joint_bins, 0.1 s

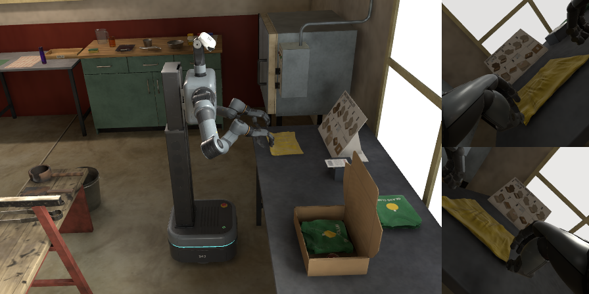R joints 11 68 -66 141 -29 -66 86, 418 -128 66, 38 1 -92, 91 16 38, 23, tips 17 27 124, 25 67 125, 6 66 125, -14 67 121. L joints -18 36 -45 138 -34 -57 52, 417 109 68, 40 -2 -92, -91 15 -40, 23, tips 17 -27 123, 25 -67 125, 6 -67 125, -14 -66 121. Torso joints 634. Base. Camera 227 -2208 1210, -3 87 -48, 100 1 -4

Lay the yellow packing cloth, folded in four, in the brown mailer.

135 132 132 130 148 134 116 60 128 128 128 128 128 128 128 128 128 128 128 128 139 133 133 132 154 119 116 62 128 128 128 128 128 128 128 128 128 128 128 128 129 128 128 128
